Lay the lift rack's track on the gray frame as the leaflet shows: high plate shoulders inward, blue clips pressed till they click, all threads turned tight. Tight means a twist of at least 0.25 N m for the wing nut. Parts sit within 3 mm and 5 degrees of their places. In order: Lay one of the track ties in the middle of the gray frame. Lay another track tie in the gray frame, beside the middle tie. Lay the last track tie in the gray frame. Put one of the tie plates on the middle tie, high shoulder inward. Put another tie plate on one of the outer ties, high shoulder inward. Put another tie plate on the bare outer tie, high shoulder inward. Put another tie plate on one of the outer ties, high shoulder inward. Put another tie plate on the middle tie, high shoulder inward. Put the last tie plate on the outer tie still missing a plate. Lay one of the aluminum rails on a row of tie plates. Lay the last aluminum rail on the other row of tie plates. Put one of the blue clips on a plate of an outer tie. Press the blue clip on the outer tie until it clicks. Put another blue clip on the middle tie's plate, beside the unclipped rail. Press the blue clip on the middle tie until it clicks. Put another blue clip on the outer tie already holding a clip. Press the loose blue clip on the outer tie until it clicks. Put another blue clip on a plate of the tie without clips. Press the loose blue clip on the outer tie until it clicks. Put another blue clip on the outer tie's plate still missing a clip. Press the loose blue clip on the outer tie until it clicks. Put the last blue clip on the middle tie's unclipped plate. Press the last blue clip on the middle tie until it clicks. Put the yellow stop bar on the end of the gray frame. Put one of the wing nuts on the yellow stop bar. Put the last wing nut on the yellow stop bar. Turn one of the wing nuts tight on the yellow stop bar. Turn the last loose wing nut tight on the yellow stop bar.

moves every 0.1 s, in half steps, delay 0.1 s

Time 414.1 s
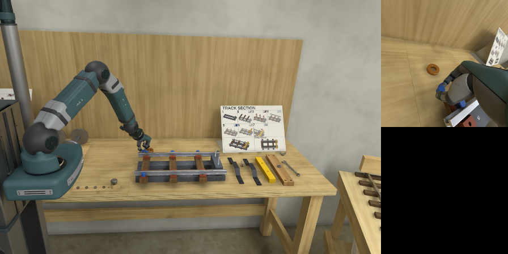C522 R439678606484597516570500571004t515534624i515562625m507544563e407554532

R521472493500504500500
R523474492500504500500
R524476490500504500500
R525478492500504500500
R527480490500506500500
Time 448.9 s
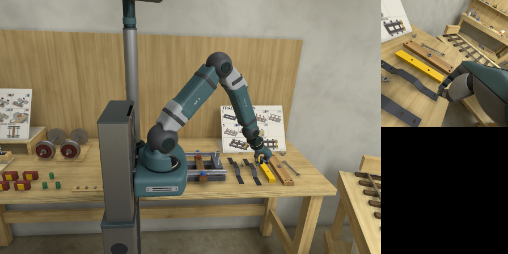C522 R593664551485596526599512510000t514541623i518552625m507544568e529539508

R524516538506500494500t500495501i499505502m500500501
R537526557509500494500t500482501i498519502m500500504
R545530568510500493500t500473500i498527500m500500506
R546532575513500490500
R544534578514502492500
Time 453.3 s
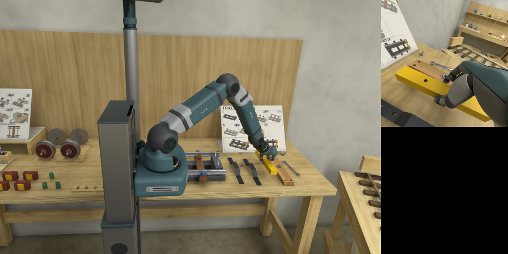C522 R611674583496590543600500509016t515525624i516568625m507544565e540559523

R496412499
R496422499
R496440499
R496456499
R499476499
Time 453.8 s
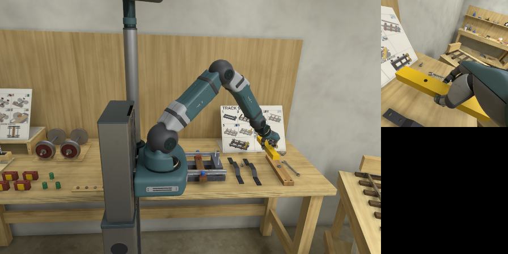C522 R610653582496590543600500509017t515525624i516568625m507545563e532546517

R500490500
hold
hold
B497500500
B489500500
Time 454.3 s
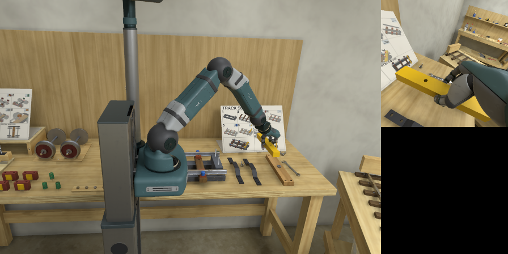C522 R610650582496590543600500509017t515525624i516568625m507545563e530544516

B477500500
B464500500
B453500500
B445500500
B439500500
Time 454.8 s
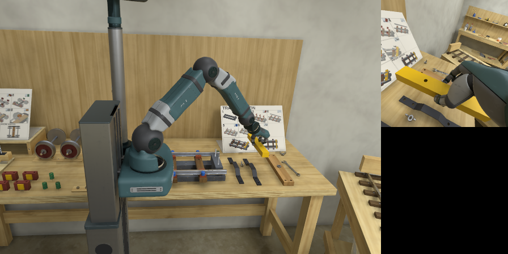C522 R593650580496590543600500509017t515525624i516568625m507545563e517544515

B434500500
B433500500
B434500500
B438500500
B444500500
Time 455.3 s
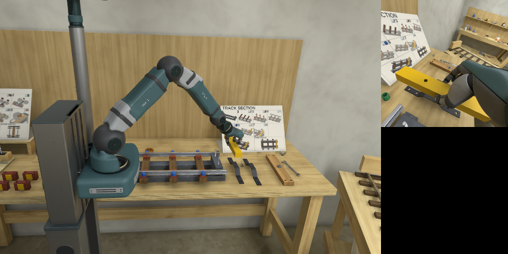C522 R559650577496590543600500509017t515525624i516568625m507545563e483544511

B452500500
R503500500 B462500500
B474500500
B487500500
hold
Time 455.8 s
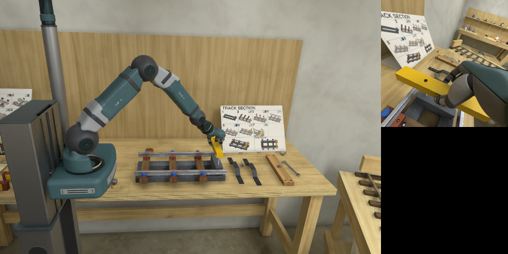C522 R538649575496590543600500509017t515525624i516568625m507545563e460544509

Rt503516496m500500499
hold
hold
hold
hold
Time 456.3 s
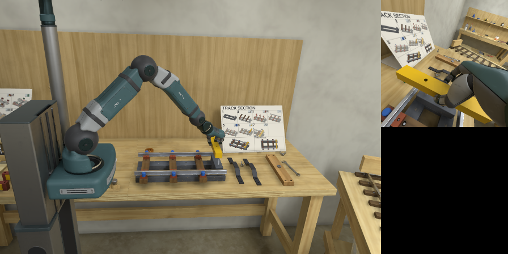C522 R539650575496590543600500509017t516525624i516568625m507545562e459544509

R503502500
R511510500
R523520500500502500500
R524526502
R517526500500502500500
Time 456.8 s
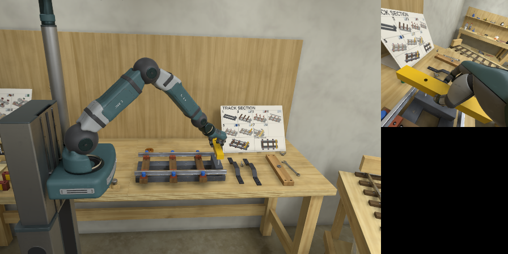C522 R542653575496590543600500508017t516525624i516568625m507545562e461547510

R507514499
hold
hold
hold
R500506500499498499500
R499510501497496497500
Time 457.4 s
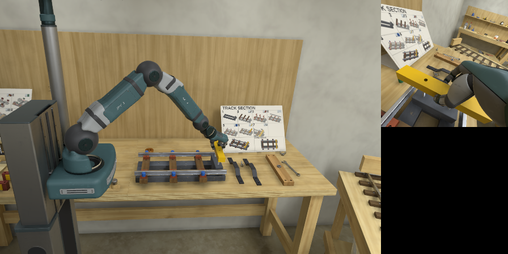C522 R543656575497590543600500508017t516525624i516568625m507545562e463550511

R499508501
R499504501
R499504499
R499506499
R500508500
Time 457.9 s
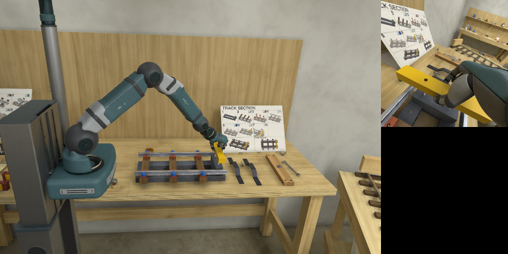C522 R543658575497591542600499510017t516525624i516568625m507545562e464551511

R500506500
R500504500
hold
hold
hold
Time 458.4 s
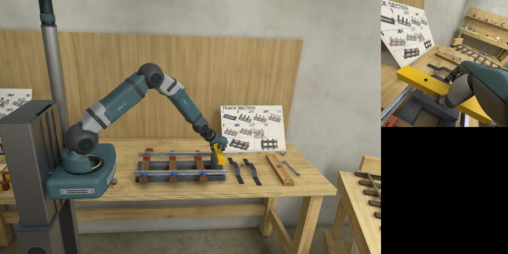C522 R543659575497591542600499510017t516525624i516568625m507545562e464552512

R500512500
R500526500
R499534499
R499532499
R500532500
R500530500t501515496
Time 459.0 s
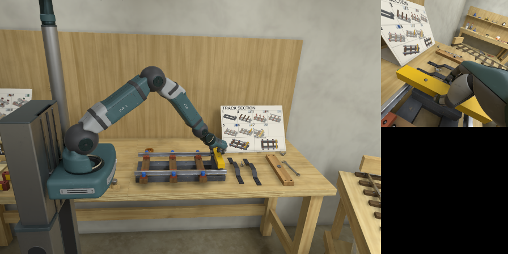C522 R543666575497591542600499510017t516525624i516568625m507545562e467555513

R500518500
hold
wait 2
R501502499t500512497i501488497
Rt500504499i500496499
Rt500499500i500501500
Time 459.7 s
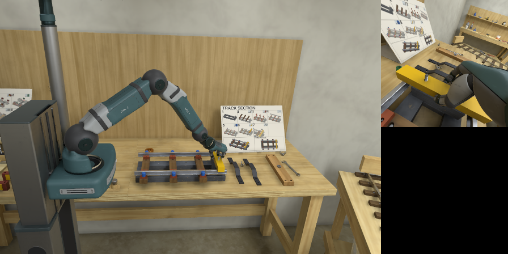C522 R543670575497591542600499510017t516524624i515568625m507545562e468558514

Rt500497500i500503500
Rt500495500i500505500
R500498500t500493500i500508500m500499505
R500486500i500506500m500499506
R499474499t499506500i500496500m499499511
R494462497t499506500i500495500
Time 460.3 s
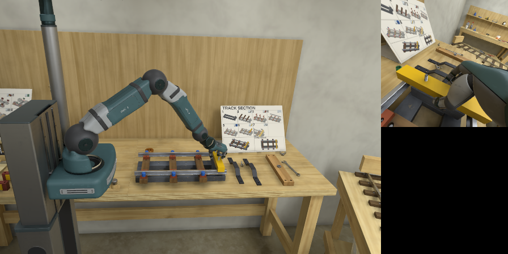C522 R543669575497591542600499510028t516517624i515577625m507544566e468557514

R493454496t500506500i500495500
R493454496t500504500i500495500
R493460496i500496499m501500500
R497476497i500497500
R499492499499498501500t500504499i500496499m500500499
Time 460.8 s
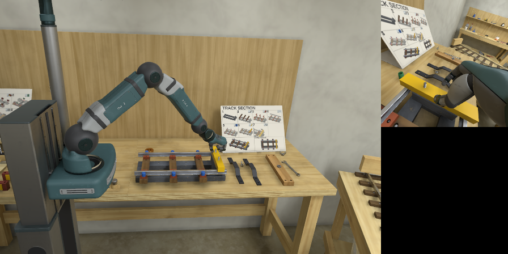C522 R542658574497591542600499510016t515525624i515569625m506543574e463550511

Rt500501500i500500501m499500500
Rt500505499i500496499
R500500500500500500500t500499500i500501500m500500501
B506500500
Rt500497501 B517500500
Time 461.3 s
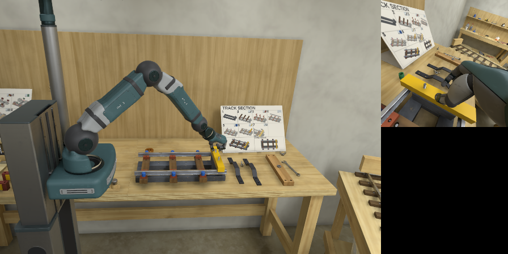C522 R542657574497591541599499510012t515528624i516567625m506543574e463549511

B530500500
B541500500
B551500501
B558500501
B563500501
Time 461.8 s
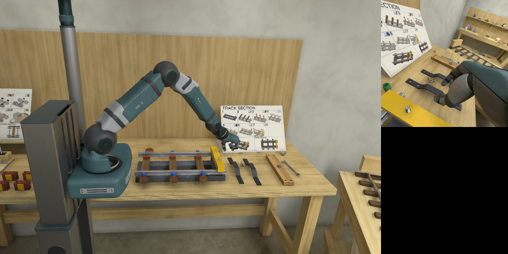C522 R561657576497591541599499510015t515526625i516568625m506543574e480549512

B566500501
B567500501
B565500501
B561500500
B554500500
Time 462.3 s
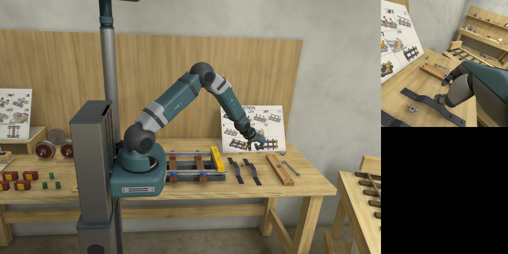C522 R595658580496591541599499511015t515526625i516568625m506543574e513549516

B546500500
B535500501
B523500501
B511500500
hold
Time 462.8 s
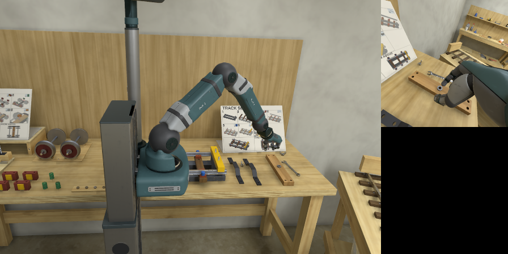C522 R614658583496591541599499511015t515526625i516568625m506543574e535549519

hold
hold
hold
R486510506496492499500
R470520513490484499500
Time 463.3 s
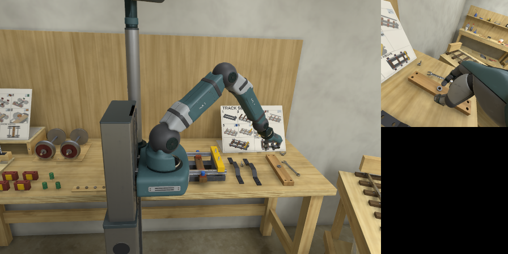C522 R614658582496591541599499511015t515526625i516568625m506543574e536549519

R456532518486478497500
R449538520484474496500
R443542520483472494500
R439544518483470494500
R439544518483470494500
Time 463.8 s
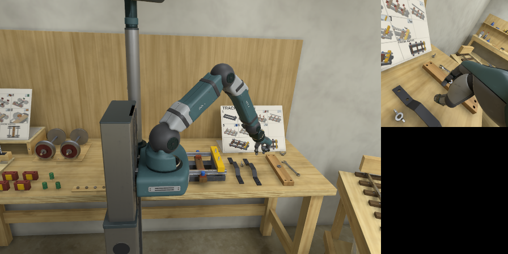C522 R601667586493596526594498533015t515526625i516568625m506543574e534551523

R442542518483470494500
R445538515484472496500
R449536514487474496500
R460532511490480496500
R475528506493486499500
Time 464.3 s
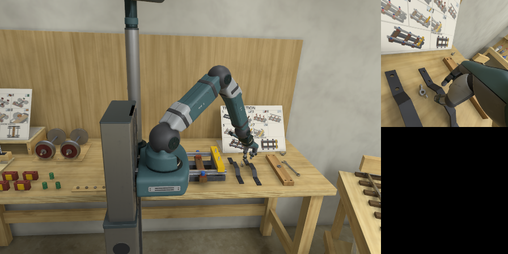C522 R587678589493599511583500556015t515526625i516568625m506543574e532554529

R486516503
hold
hold
hold
R497506511500498500500
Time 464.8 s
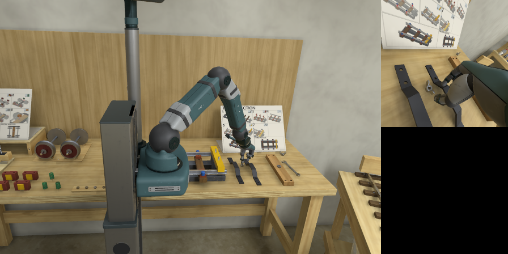C522 R585680590493599508581501559015t515526625i516568625m506543574e532556531

R493512521500494500500
R489514525499494499500
R489514525500494500500
R493520516
R497528506
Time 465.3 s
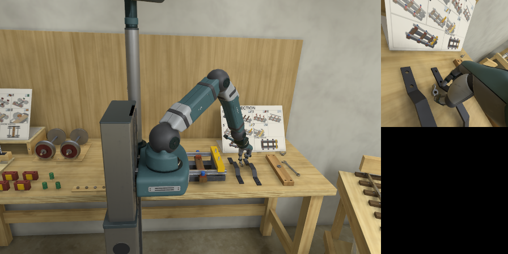C522 R583684595493599508578501562015t515526625i516568625m506543574e532559534

R500532500501500499500
R500528500
R499518499
hold
hold
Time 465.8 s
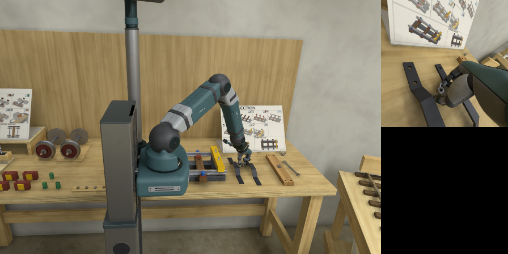C522 R583690595494599508578500562015t515526625i516568625m506543574e533564536

Rt500506500i500497501
hold
Rt500506500i500496500
Rt500505500i500494500
Rt500505500i500494500
Rt500503500i500496500
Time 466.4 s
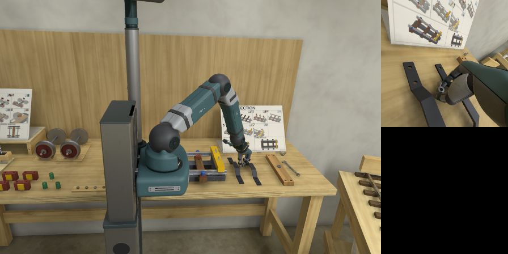C522 R583690595494599508578500562006t515532625i516564626m506543574e533564536

Rt500504498i500496498m500500499
Rt500508497i501492497m500500497
Rt501511496i502490496
Rm500500497
R500498500m500500497
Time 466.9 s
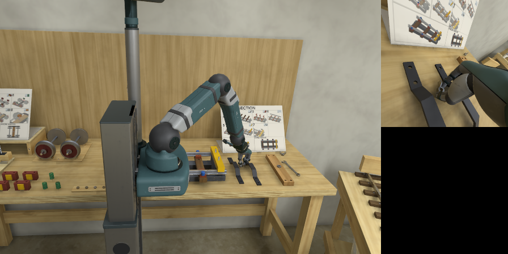C522 R583690595494599508578500562004t515533624i516561625m506544572e533564536

R500486500i501490497m500500497
R500474500m500500497
R496468499
R492470500500498500500m500500497
R486472500
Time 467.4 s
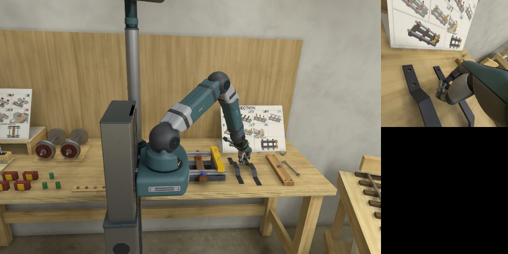C522 R582686595494599508578500562003t516534624i515562625m506544568e532560535

R479476499500498500500m500500497
R476478498500496500500
R473478498t500510497m500501498
R469474497499496501500
R462470496499494501500
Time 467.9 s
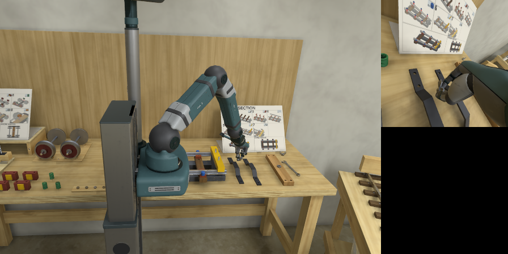C522 R577679595494599508576500564004t516534624i515562625m507544564e528554533

R446456494500492500500
R435446491500492500500
R428440487500490500500
R428442487500490500500
R435450488499492501500
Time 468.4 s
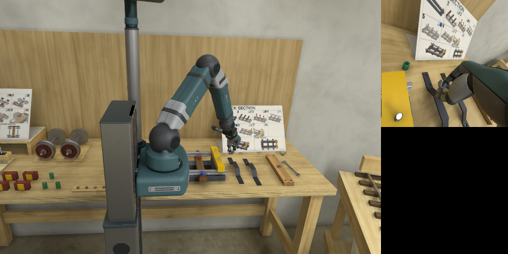C522 R563668592493599507572500569004t515534624i515562625m507545564e518542528

R443458488499492501500
R453466490499494501500
R459476490500494500500
R462484490500494500500
R465488490
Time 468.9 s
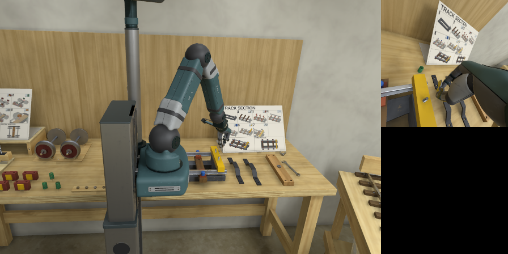C522 R549657589493599507567500574004t515534624i515562625m507545564e509532521

R469498491499496501500
R476504493
R486506497500498500500
R494502500
hold
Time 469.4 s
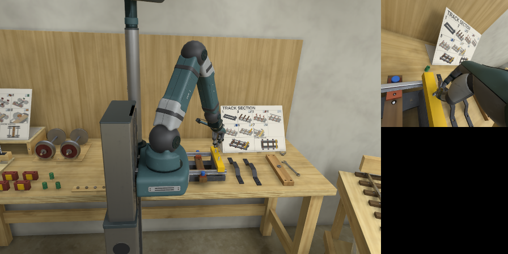C522 R542657587492599506565500576004t515534624i515562625m507545564e505530519

hold
R497504497504500499500
R496508496506500497500
R497508497506500497500
hold
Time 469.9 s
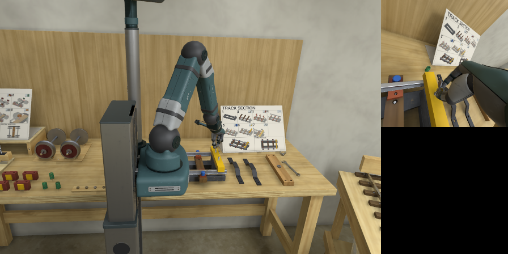C522 R542658586493599509564497576004t515534624i515562625m507545564e506531520

R500500500500500500500
hold
hold
R500500500501500499500
R500502500504500499500
R499508499
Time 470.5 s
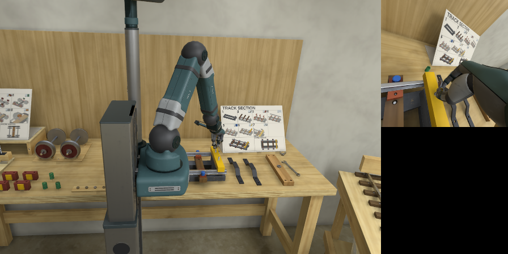C522 R542658587494599510564496576004t515534624i515562625m507545564e506531520

R500514497
R501516499
R500516500
R500514500
R500514500
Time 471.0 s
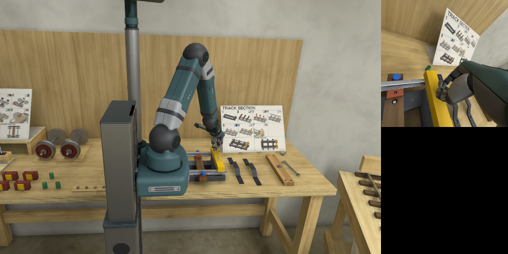C522 R542661587495599511565495576004t515534624i515562625m507545564e507533522

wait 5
R499500499t501505499i501494499
Rt500501500i500500501
Rt500498500i500502500
Rt500495500i500503499
Ri500503499
